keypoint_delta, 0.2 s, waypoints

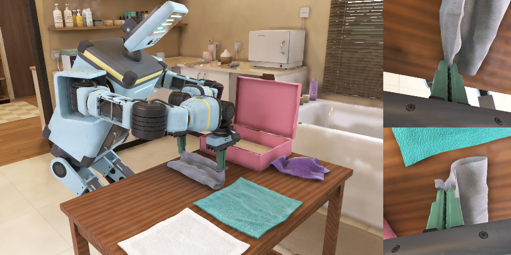R 95 502 1080, -1 100 -1, -72 -1 -69, 2. L -54 501 1236, 0 100 0, -72 0 -69, 2. Base. Camera 1287, -1 31 95, 100 3 0

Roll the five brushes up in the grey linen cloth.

R488498489497500498503500504 L488498489503501503497501496 B500500500
